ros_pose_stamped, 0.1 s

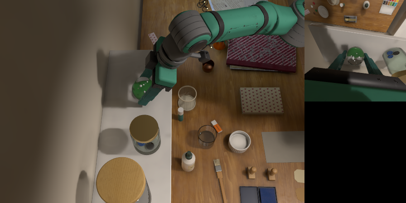R 888 60 27, 44 0 -90, 0 100 0, 70. Camera 793 525 827, 8 -47 -88, -100 -4 -7
pose: {position: {x: 0.8883, y: 0.0604, z: 0.0269}, orientation: {x: 0.001, y: 0.974, z: 0.002, w: 0.228}}
gripper: {position: 0.0695}

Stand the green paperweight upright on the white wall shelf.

pose: {position: {x: 0.8889, y: 0.0564, z: 0.0398}, orientation: {x: 0.001, y: 0.973, z: 0.002, w: 0.229}}
gripper: {position: 0.0596}
